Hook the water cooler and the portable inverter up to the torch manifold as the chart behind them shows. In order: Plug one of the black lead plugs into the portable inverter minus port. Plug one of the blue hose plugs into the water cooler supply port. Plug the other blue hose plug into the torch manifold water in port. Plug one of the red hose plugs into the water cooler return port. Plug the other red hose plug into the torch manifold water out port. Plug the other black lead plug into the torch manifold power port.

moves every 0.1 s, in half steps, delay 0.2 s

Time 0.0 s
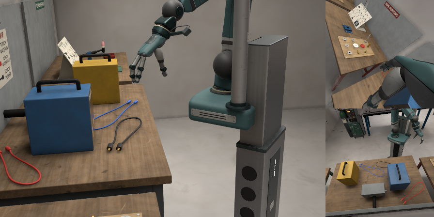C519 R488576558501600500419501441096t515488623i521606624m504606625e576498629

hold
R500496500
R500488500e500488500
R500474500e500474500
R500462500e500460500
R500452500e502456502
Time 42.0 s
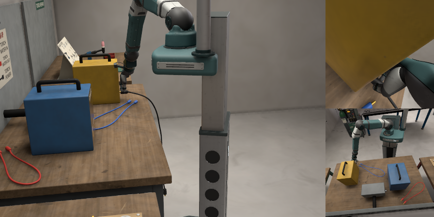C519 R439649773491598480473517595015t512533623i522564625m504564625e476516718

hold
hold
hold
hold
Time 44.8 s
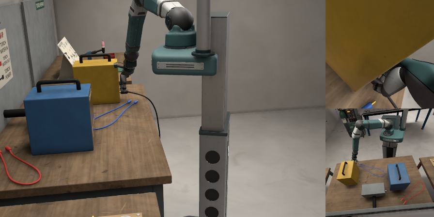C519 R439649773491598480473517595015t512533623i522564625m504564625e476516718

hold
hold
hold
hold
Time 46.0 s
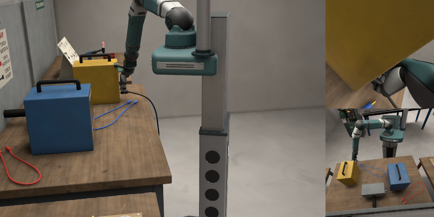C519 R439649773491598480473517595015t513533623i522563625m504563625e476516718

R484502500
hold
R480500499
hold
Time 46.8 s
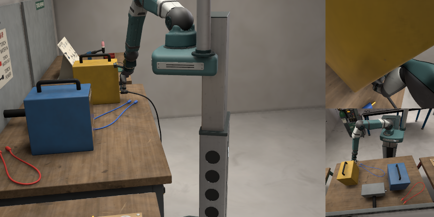C519 R439649773491597479473518595015t512532623i522562624m504562624e476517719

hold
hold
hold
hold
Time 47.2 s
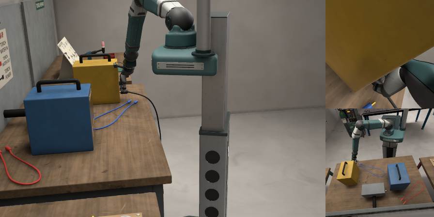C519 R438649773491597479473518595015t511532623i522562624m504562624e475517718

hold
hold
hold
hold
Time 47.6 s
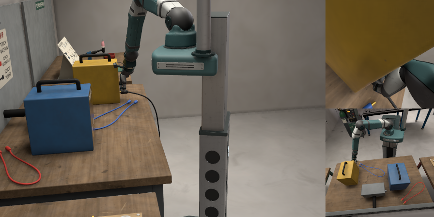C519 R438649773491597479473518595015t511532623i522562624m504562624e475517718

hold
hold
hold
hold
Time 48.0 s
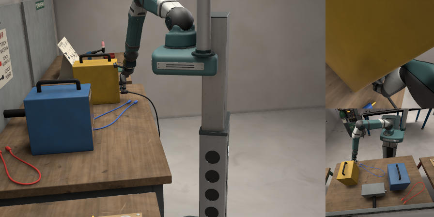C519 R438649773491597479473518595015t511532623i522562624m504562624e475517718

hold
hold
hold
hold
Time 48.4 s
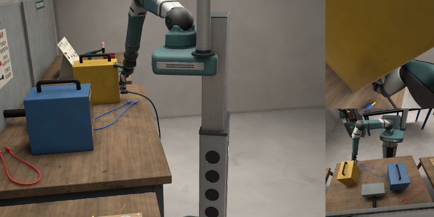C519 R438649773491597479473518595015t511532623i522562624m504562624e475517718

hold
hold
R490500500
R494498501502500500500
R492496501
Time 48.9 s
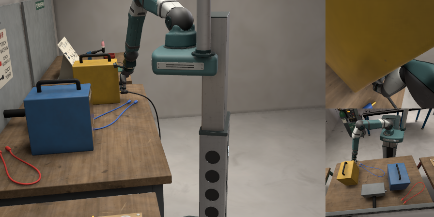C519 R439649773491598480473517595015t512532623i522562624m504562624e476517719

R486496500
R482496501500498500500
R478498499
R478498499502496500500
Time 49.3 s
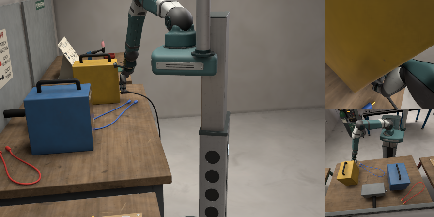C519 R439648773491597479474518595015t512532623i522562624m504562624e476517718

hold
R482498499
hold
hold
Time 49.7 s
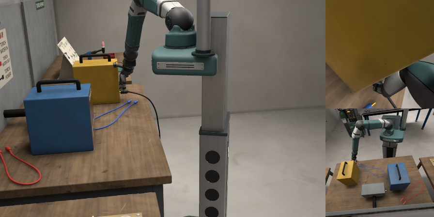C519 R438648773492597479473518595015t510532623i522561624m504562624e475517718

hold
R490500500t509535484i498480492
R496500501t510536483m501489495
R498500500500500500500t509536483
R500500500t506528489i498485494m500491497
R500500502500500500500t502510497i499495498m500497499
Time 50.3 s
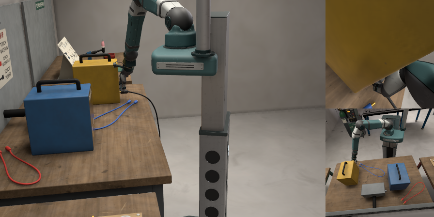C519 R438648773492598479473518595014t511532623i522561624m504562624e476516718

Rt499499500i500501500m500501500
Rt499497500i501503500m500503500
Rt500497499i501504500m500504499
Rm500503500
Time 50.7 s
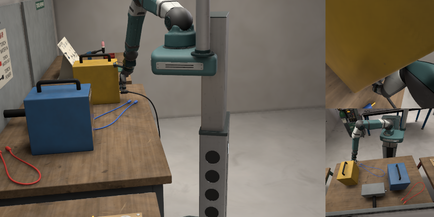C519 R438648773492598480473517595020t510528624i522563624m504564625e476516718

Ri500499500m500501500
R506500499500504502500
R512502500501508504500
R518502501501512506500t501498501
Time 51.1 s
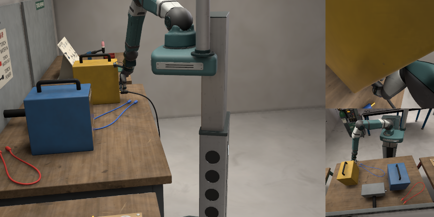C519 R439648773491598480474517595023t511527623i523564624m504566624e476516719

R523504503499516506500t502499501i499502500m500501500
R525502502499516508500t502499501i499502501m500501501
R524504500501516508500t503500501i499503501m500501501
R529504502502518510500
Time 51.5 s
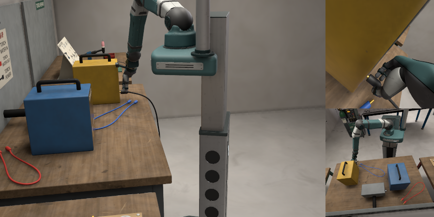C519 R443649774485597481483516597025t512526624i522565624m504566625e478516720

R531504501500520510500m500501500
R521502503499514506500t501501500i500501500
hold
R502500500
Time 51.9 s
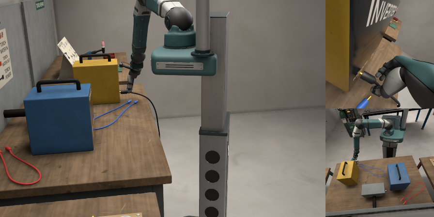C519 R447649774477596484494515599026t514526624i521567625m504567625e481515721

Rt501505500i500496500m500495500
hold
Rt500505500m500495500
Rt500504500i500496500m500495500
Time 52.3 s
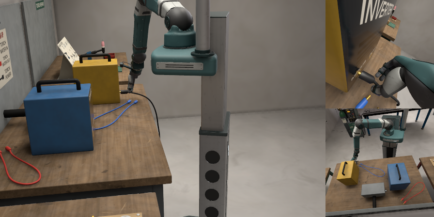C519 R448649774477596484494515599019t515530624i521564625m504564625e481515721

Rt500504500m500495500
Rt500504500i500496500m500495500
Rt500504500i500496500m500495500
Rt500504500i500496500m500495500
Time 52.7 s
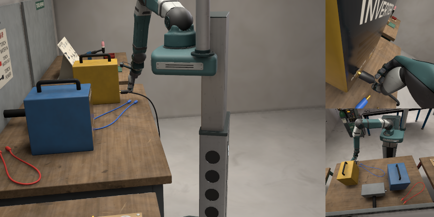C519 R448649774477596484494515599010t515534624i521560625m504558625e481515721

Rt500505500i500496500m500495500
Rt500506500i500501500m500495500
Rt500507500i500501500m500494500
Rt500503499m500493499
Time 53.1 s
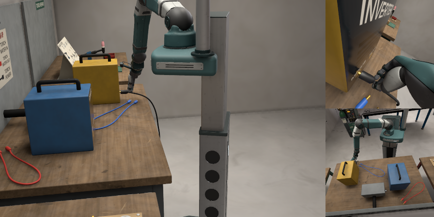C519 R448649774477596484494515599004t515536626i521558625m504553627e481515721

Rt501513496i499493498m501495497
Rt501515495i499491498m501495496
hold
R498500500t500512497i500495499
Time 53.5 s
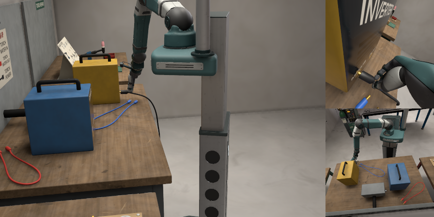C519 R448649774477596484494515599002t515537626i521555625m504553627e481515721

R496502501
R494500501498500500500
R492498499t501512496
R490498500498500500500
R488498500498500500500m500494498
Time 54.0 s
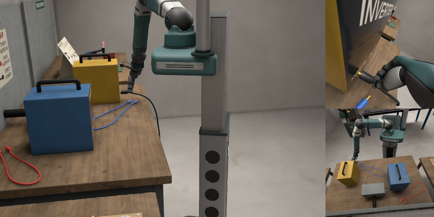C519 R447649774477596483495516599002t514537626i521555626m504553626e481515721

R486498498498500500500
R482496499498500500500
R482498499
R484500498
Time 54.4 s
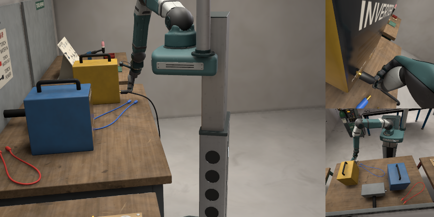C519 R447649774477596481495518598001t513538625i521555626m504552627e480515720

hold
hold
hold
hold
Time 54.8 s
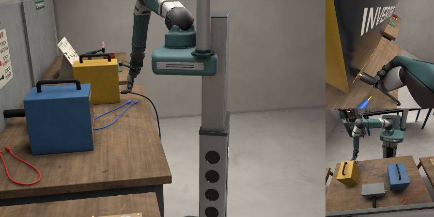C519 R446648774477595481495518598000t512539625i521556626m504551626e480515720

R494500499500500500500
R502500502t503505498i500498498m500500498
R504504499502500500500t503497499i500504499m500508499
R504508499504500501500t502491500i500509500m500513500
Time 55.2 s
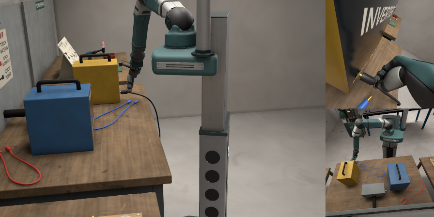C519 R447648774477595481495518598000t513539625i521556626m504551626e480515720

R506510499504500501500t502490500i500509500m500512500
R506512499504500501500t501490500
Ri500502500
Rt500499500
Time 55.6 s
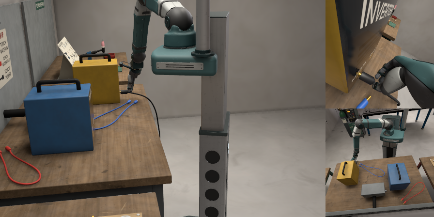C519 R447650774477596483495516599018t515531624i521564625m504563625e481516721

hold
hold
Rt500501500
hold
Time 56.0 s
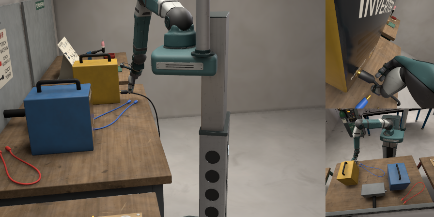C519 R448650774476596484495515599022t515528624i521565625m504565625e481516721

Rt500502500i500499500m500498500
Rt500504500i500496500m500496500
Rt500504500m500496500
Rt500504500i500496500m500495500
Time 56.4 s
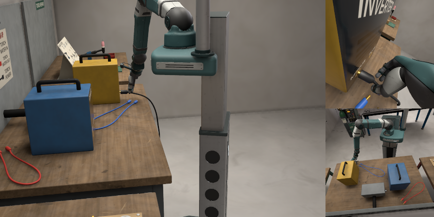C519 R448650774476596484495515599020t515530624i521565625m504564625e481516721

Rt500504500i500496500m500495500
R498500498t500505500i500496500m500495500
R494500499t500505500i500496500m500495500
R492500501498500500500t500506500i500496500m500495500
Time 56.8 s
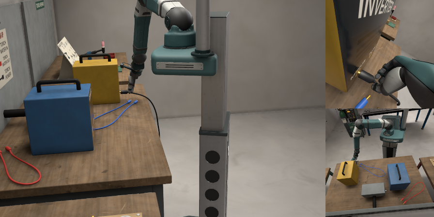C519 R448650774476596484495515599011t515533625i521559625m504557625e481516721

R492498501t501506500i501500500m500495500
R492498499498500500500t501502500m500494500
R490498500498500500500t502502499m501493499
R488498500t502509498i500497499m501496498
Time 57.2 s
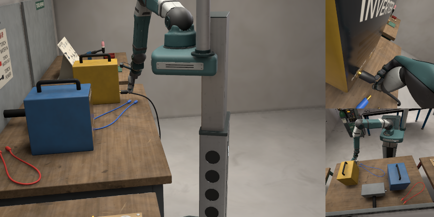C519 R447650774476596483495516599006t513535626i521558626m503554627e480516721

R486496498498500500500t504525491i499487495m501493495
R486496498498500500500t507538483i498478491m501488493
R484498500498500500500t508544477i498474488m501484491
R486500498t508542478i498476488
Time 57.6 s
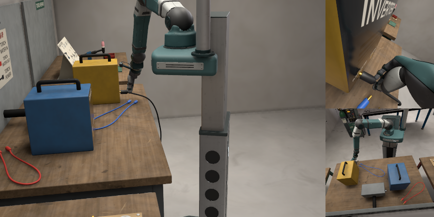C519 R447649774477595481495518598004t512536625i522557625m503554627e480516721

Rt507538481i498479490m501485492
Rt506534485i499482492m498487493
Rt505529488i499486494m496489495
Rt505524491i499490496m496491496
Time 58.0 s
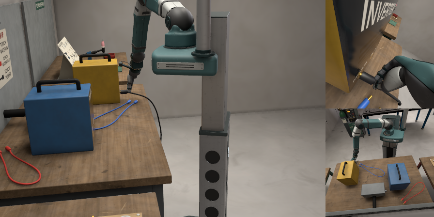C519 R446649774477595481495519598003t513536625i521555625m509553626e480516720

Rt506520494i501492497m499493497
Rt506515496i501495499m500495498
R490502498t506513497i501496499
Rm501495498
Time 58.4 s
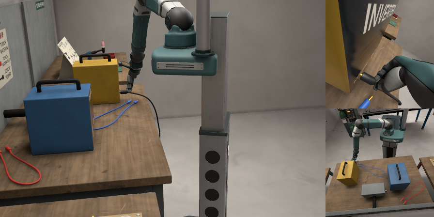C519 R446649774477595481495519598004t509535625i521556625m503553626e480516720

hold
hold
hold
hold
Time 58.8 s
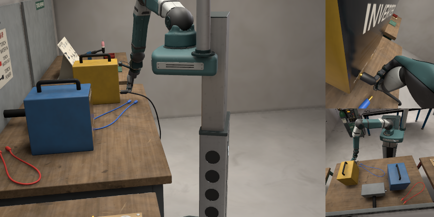C519 R446649774477595481495519598005t509535626i521556626m504552626e480516720

hold
hold
hold
hold
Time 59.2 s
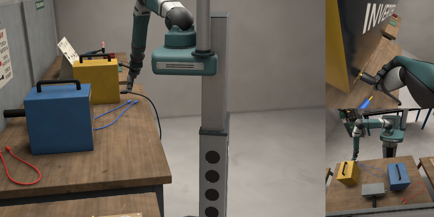C519 R446649774477595481495519598005t509535626i521556626m504553626e480516720

hold
hold
hold
hold
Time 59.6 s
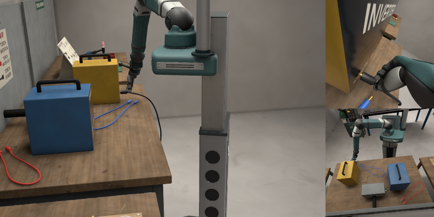C519 R446649774477595481495519598005t509535626i521556626m504553627e480516720

hold
hold
hold
hold
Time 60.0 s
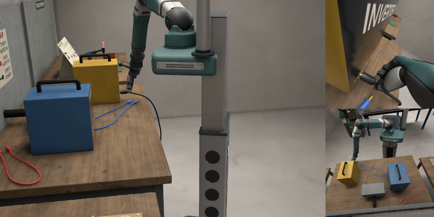C519 R446649774477595481495519598005t510535626i521556626m504553627e480516720

hold
hold
hold
hold
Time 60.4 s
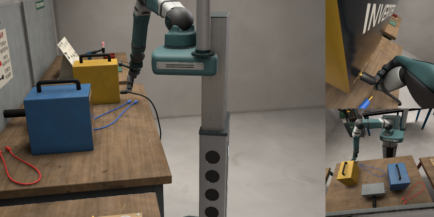C519 R446649774477595481495519598005t510535626i521556626m504553627e480516720

hold
hold
hold
hold
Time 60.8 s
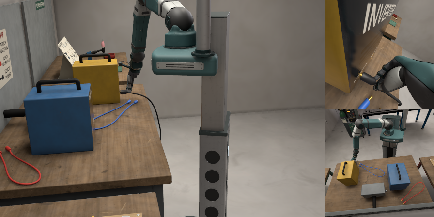C519 R446649774477595481495519598005t510535626i521556626m504553627e480516720

hold
hold
hold
hold
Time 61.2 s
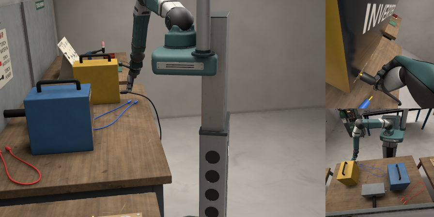C519 R446649774477595481495519598005t510535626i521556626m504553627e480516720

hold
hold
R488502500
R486502500500498500500
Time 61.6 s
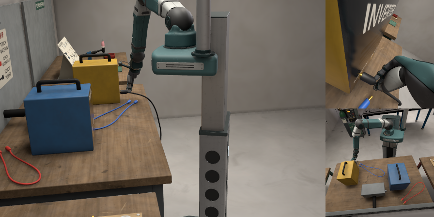C519 R446649774477595481495519598005t510535625i521556626m504553627e480516720

hold
R484502498
hold
R484502498
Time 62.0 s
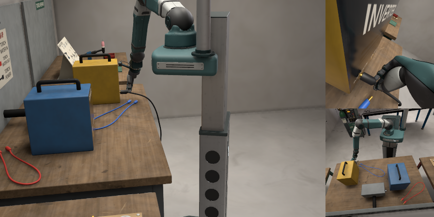C519 R446649774477595480495519598005t509535625i521556626m504553627e480516720

hold
hold
hold
hold
